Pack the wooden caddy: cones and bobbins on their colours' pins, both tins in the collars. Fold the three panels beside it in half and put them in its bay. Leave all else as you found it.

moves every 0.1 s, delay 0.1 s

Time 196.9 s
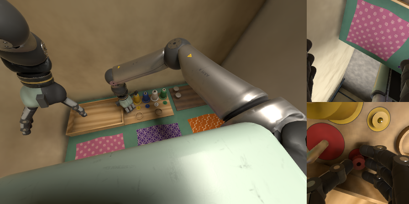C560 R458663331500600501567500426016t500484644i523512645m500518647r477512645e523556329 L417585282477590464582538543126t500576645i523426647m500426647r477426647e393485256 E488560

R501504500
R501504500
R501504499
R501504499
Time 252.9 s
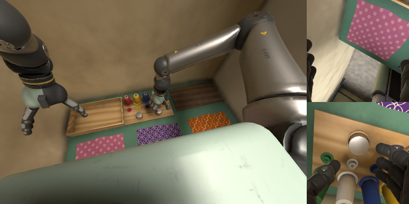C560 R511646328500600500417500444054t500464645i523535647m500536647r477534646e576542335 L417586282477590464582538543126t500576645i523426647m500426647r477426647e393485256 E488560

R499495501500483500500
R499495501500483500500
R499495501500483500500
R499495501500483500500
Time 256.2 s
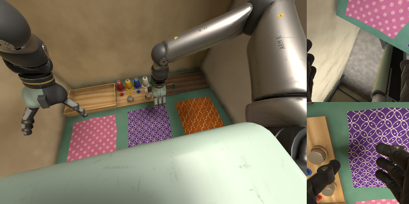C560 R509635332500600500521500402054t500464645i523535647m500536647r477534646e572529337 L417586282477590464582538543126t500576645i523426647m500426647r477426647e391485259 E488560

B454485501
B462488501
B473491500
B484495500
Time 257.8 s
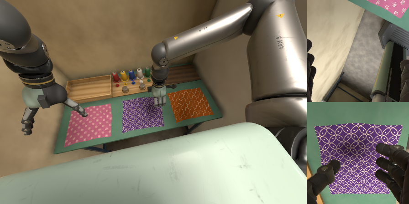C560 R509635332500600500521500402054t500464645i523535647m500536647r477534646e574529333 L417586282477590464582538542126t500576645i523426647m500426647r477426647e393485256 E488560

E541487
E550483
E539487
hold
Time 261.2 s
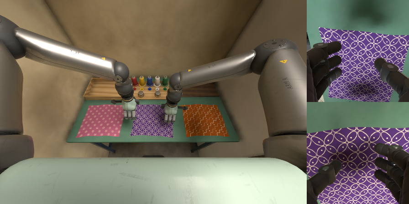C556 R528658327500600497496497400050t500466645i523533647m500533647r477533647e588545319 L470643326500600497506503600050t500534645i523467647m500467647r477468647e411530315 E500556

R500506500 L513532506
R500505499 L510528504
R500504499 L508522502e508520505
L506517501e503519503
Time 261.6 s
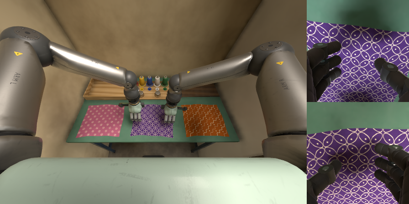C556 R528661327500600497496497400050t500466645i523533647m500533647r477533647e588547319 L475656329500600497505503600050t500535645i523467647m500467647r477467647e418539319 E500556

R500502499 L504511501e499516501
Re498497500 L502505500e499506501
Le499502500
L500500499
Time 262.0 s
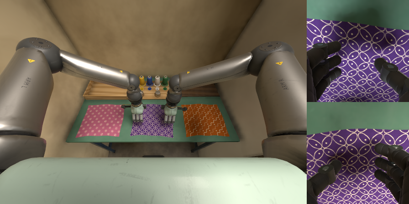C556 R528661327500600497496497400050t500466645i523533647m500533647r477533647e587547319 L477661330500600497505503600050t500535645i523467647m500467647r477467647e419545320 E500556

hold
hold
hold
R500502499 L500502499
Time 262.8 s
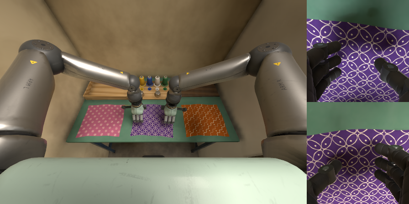C556 R528663327500600497495497400050t500466645i523533647m500533647r477533647e587548319 L477663330500600497505503600050t500535645i523467647m500467647r477467647e419546320 E500556

R499510499 L499511499
R499510499 L499510499
R500508499500500500500 L500508499
R500506499 L500506499
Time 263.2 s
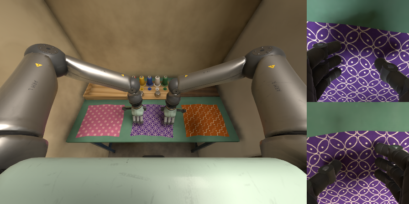C556 R528667327500600497495497400050t500466645i523533647m500533647r477533647e586550320 L477667330500600497505503600050t500535645i523467647m500467647r477467647e420549320 E500556

R500504499 L500504499
hold
R500501499
R500501499
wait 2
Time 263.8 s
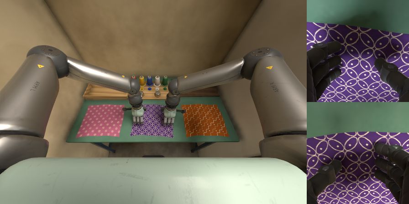C556 R528668327500600497495497400050t500466645i523533647m500533647r477533647e586552320 L477668330500600497505503600050t500535645i523467647m500467647r477467647e420551320 E500556

hold
L500501500
hold
hold
L500500499
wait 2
R500501499 L500501499
R500502499 L500502499
R500503499 L500503499
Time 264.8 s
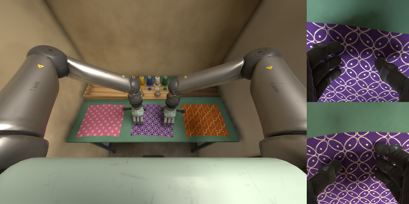C556 R528668327500600497495497400050t500466645i523533647m500533647r477533647e586552320 L477668330500600497505503600050t500535645i523467647m500467647r477467647e420551320 E500556

R500504499 L500504499
L500504499
R500503499 L500503499
R500503499 L500503499
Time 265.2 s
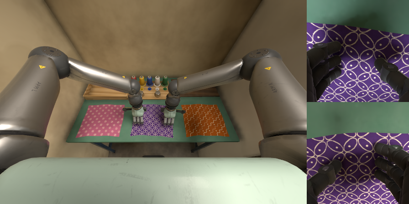C556 R528669327500600497495497400050t500466645i523533647m500533647r477533647e586552320 L477669330500600497505503600050t500535645i523467647m500467647r477467647e420551320 E500556

R500503499 L500504499
R500503500
R500504500
Rt500501500i500499500m500499500r500499500 Lt500499500i500501500m500501500r500501500
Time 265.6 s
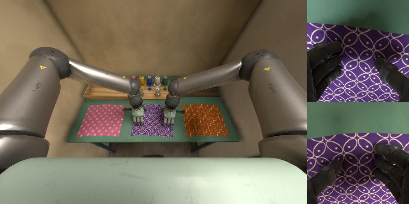C556 R528670327500600497495497400049t500466645i523533647m500533647r477533647e585553320 L477670330500600498505502600049t500534645i523467647m500467647r477467647e420552321 E500556

Rt500505499i500497499m500497499r500497499 Lt500492499i500505499m500505499r500505499
Rt500500501i500498500m500498500r500499500 Lt500485497i500508499m500508499r500508499
Rt500503500m500498500r500498500 Lt500481495i500510498m500510498r500510498
Rt500499500r500500501 L500504497499500500500t500485497i500507499m500507499r500507499
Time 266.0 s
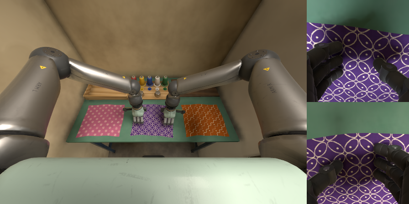C556 R528670328500600498495498400046t500468644i523531646m500532646r477531646e585553320 L477670331500600498505502600042t500531644i523471646m500471646r477471646e420552321 E500556

Rt500499501 Lt500494500
R500502498 Lt500513504i500495502m500493502r500493502
R500501500500500500500 L500501500i500492502m500490502r500491502
Lt500515503i500491502m500489502
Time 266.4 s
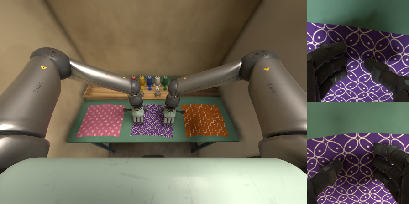C556 R528670328500600498495498400046t500467645i523531647m500531647r477531647e585553320 L477670330500600497505503600026t500519642i523475645m500476645r477476645e421552321 E500556

Rr500500499 Lt500514502i500493501m500492501r500494500
Lt500513502i500494501r500498500
Lt500510501
Rt500498500 Lt500509501r500501500
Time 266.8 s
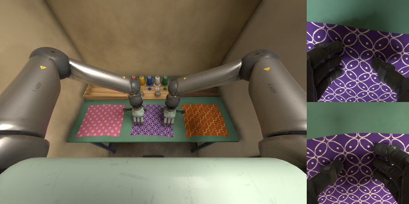C556 R528670328500600498495498400045t500468645i523531647m500531647r477531646e585553320 L477670330500600498505502600046t500530644i523468647m500467647r477468647e420552321 E500556

Lm500499500
Lt500508501i500497500
Lm500500499
Lm500501500
R500502500 Lm500502500
R500503500 Li500499500m500503500
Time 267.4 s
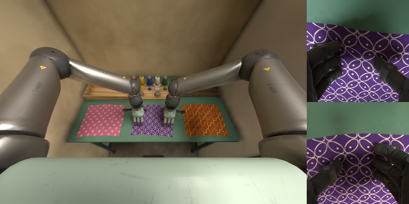C556 R528670328500600498495498400045t500468645i523531647m500531647r477531646e585553320 L477670330500600498505502600048t500533644i523467647m500467647r477469647e421552321 E500556

R500503499 Lt500507502
R500503499 L499504500i500500501
Rt500497501 Li500501500
Rt500501500i500498500m500498500r500498500 L499503500i500502500
Rt500508498i500496499m500496499r500496499 Li500502500
Rt500518495i500490498m500491498r500491498 Lt500506501
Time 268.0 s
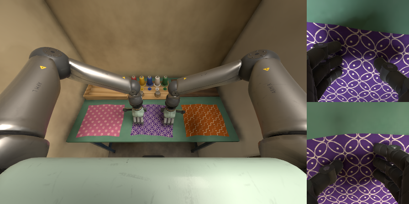C556 R528670328500600499495499400045t500468645i523531647m500530647r477531646e585553320 L477669330500600498505502600047t500534645i523467647m500469647r477469647e420552321 E500556

R500504499t500526492i500486497m500487497r500488498 Lt500505501
Rt500519494
R500502501t500488504i500502501m500506502r500505502
hold
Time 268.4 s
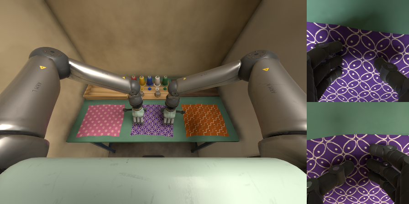C556 R528671328500600498495498400013t500488639i523522645m500519644r477520644e585554320 L477669330500600498505502600047t500534645i523469647m500469647r477469647e420552321 E500556

Ri500510503r500510502 L500501500500500500500t500505501
Rt500490502i500508502m500507501r500508501
Rt500491502i500507502m500506501r500506501 Lt500503500
Rt500491502m500505501
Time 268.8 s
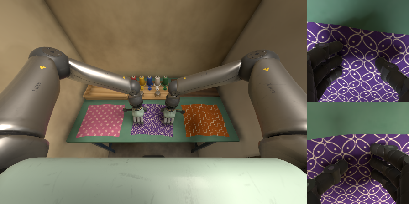C556 R528670328500600498495498400033t500475644i523527646m500526646r477528646e585553320 L477669330500600498505502600049t500536646i523469647m500469647r477469647e420552321 E500556

Rt500491502i500507502 Lt500501500
Rt500491502 Lt500500499
Rr500501500 Lt500499500
Rt500491502i500506501r500498500
Rt500497501i500502500m500499500r500497500 L500501499t500498500
R501503499t500498501i500501500m500498500r500496500 L500502499
Ri500499500m500497500 L500503499t500497500
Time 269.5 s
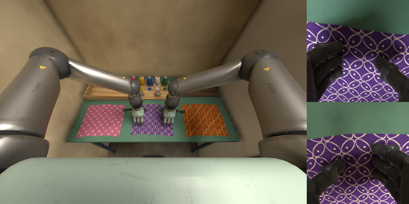C556 R528670328500600498495498400041t500471645i523529647m500530647r477530647e585553320 L477669330500600498505502600049t500536645i523469647m500469647r477469647e420552321 E500556

hold
R501502499t500497501 Lt500497500
Lt500496500
R500503500 Lt500496499i500501499
hold
Rt500501501i500497500m500497500r500497500 Li500503500m500503500r500503500
Rt500505500i500494500m500494500r500494500 L500503498t500495500i500505500m500505500r500505500
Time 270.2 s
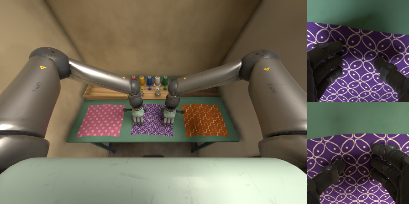C556 R528670328500600498495498400038t500472645i523528647m500528647r477527647e585553320 L477670330500600499505501600047t500534645i523469646m500469647r477469647e420552321 E500556

R501502499 Lt500495500m500505500r500505500
Rt500505500i500494500m500494500r500494500 Li500505500m500505500r500505500
R500503498t500506500i500494500m500494500r500494500 Lt500495500i500505500m500505500r500505500
Ri500494500m500494500r500494500 Lt500495500i500505500m500506500r500505500
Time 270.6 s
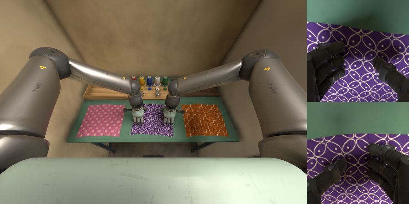C556 R528670328500600499495499400030t500474645i523523647m500522647r477522647e586553320 L477670330500600499505501600043t500532645i523473647m500472647r477474647e420552321 E500556

Rt500501500i500494500m500494500r500494500 Lt500495500i500505500r500505500
Ri500494499m500494499r500494499 Lt500495500i500505500m500506500r500505500
Rt500500499i500494499m500494499r500494499 Lt500494500i500505500m500507499r500505500
Ri500494500m500494500r500494500 Li500505500m500502499r500505500
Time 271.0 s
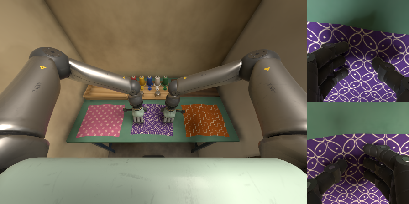C556 R528670328500600499495499400023t500474646i523516647m500515647r477515647e585553320 L477669330500600498505502600039t500530645i523479647m500473647r477479647e420552321 E500556

Ri500495500 L499503499t500494499i500505500r500505500
Ri500495500m500495500r500495500 Lt500494500i500505500r500505500
R500502498t500501500i500494500m500494500r500495500 Li500505500r500505500
Rt500501500m500494500r500495500 Lt500494500i500505500r500505500
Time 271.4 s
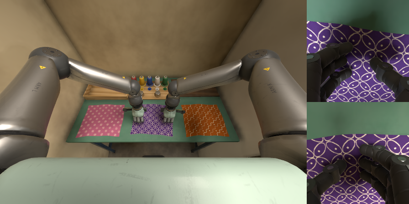C556 R528670328500600499495499400018t500473645i523511647m500509647r477509647e585553320 L477669330500600499505501600034t500527645i523484647m500476646r477485647e420552321 E500556

Ri500494500m500494500r500495500 Lt500493499i500505500r500505500
Ri500499499m500495500r500494500 Lt500493499i500505500r500506500
Rt500508498i500494498m500496498r500496498 L500503497t500493499i500505500r500506500
Rt500518494i500489495m500492495r500492495 Lt500493499i500505500r500506500
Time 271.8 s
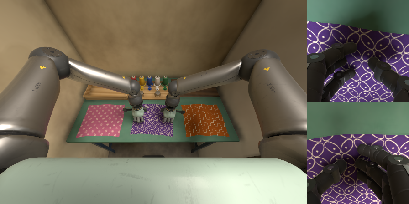C556 R528670327500600498495498400011t500474645i523509648m500502647r477503647e585553320 L477669330500600499505501600031t500524646i523490647m500475646r477491647e420552321 E500556

Rt500526489i500485493m500488493r500489493 Li500505500r500506500
Rt500522490i500487494m500490495r500490495 Lt500493499i500505499r500506499
R500501499t500517493i500492497m500490496 Li500506499
Rt500493504i500508505m500501501r500509505 L500501499500500500500t500494500i500505500
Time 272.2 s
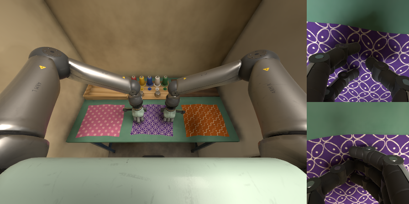C556 R528670328500600498495498400000t500488641i523495641m500500645r477492641e585553320 L477669330500600499505501600027t500520645i523495647m500475646r477497647e420552321 E500556

Rt500496504i500507506m500500501r500510506 Lr500501500
R500501499t500498503 Lt500495500
Lt500494500
Rt500503501r500501501 Lt500494500
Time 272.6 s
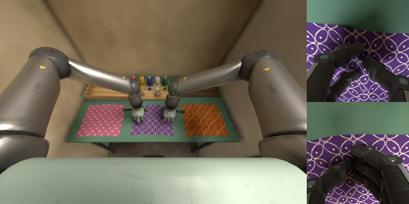C556 R528670328500600498495498400000t500485644i523500646m500501646r477499646e585553320 L477669330500600499505501600022t500515645i523500647m500475646r477500646e420552321 E500556

Rt500503501 Lt500494500
Rt500504500 L500501499t500494499
Rt500505500 Lt500493499
Rt500505500 Lt500494499
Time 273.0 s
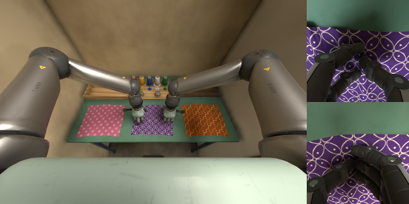C556 R528670328500600498495498400000t500487645i523500646m500502647r477500647e585553320 L477669330500600499505501600017t500510646i523500647m500475646r477500647e420552321 E500556

Rt500505500 Lt500494500
Rt500507497i500497499m500495498r500497499 Lt500497499i500501500m500501500r500502500
Rt500516492i500492496m500489495r500492496 Lt500488494i500507497m500507499r500507497
Rt500525486i500488494m500484492r500487494 Lt500480487i500511494m500513497r500512494
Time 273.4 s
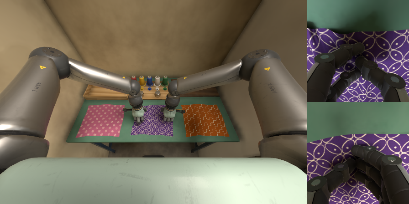C556 R528670328500600499495499400000t500488646i523499646m500503648r477500646e585553320 L477669330500600499505501600012t500505645i523500647m500475646r477500647e420552320 E500556

Rt500525486i500489494m500484492r500489494 Lt500478486i500512493m500514496r500512493
Rt500523486i500494496 Lt500485490
Rt500521487i500498499 Lt500491494i500503498
Rr500499500 Lr500501499
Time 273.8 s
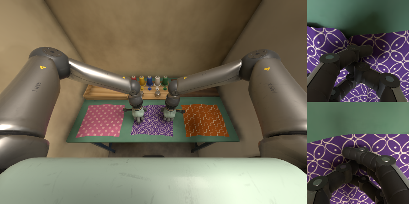C556 R528670328500600499495499400000t500493643i523488640m500504648r477488640e585553320 L477669330500600498505502600000t500490637i523512640m500481646r477512641e420552320 E500556

Rr500500501 Lt500494496m500513496
Rr500501500
hold
hold
hold
